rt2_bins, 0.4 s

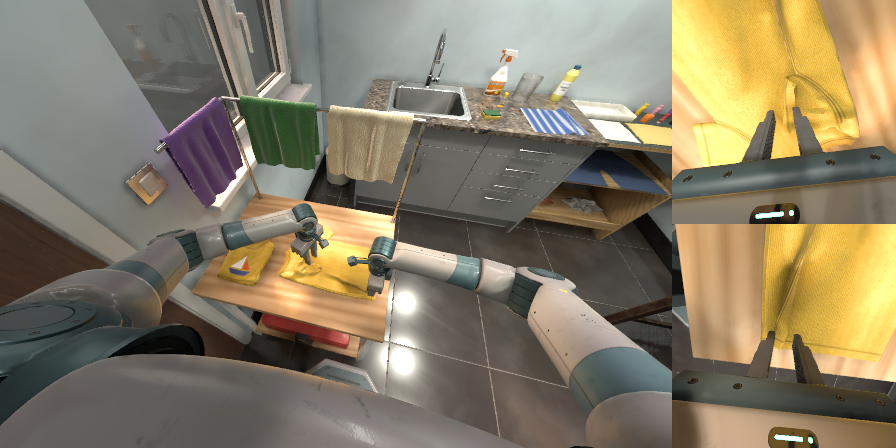R 470 -31 819, -1 -1 -100, 100 1 -1, 30. L 536 225 819, 0 0 -100, -94 34 0, 30. Base. Head 14 52. Camera 128 19 1619, 59 15 -79, 24 -97 0

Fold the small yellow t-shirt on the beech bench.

0 142 128 128 128 127 128 195 141 122 128 128 129 128 195 128 128 128 128 128
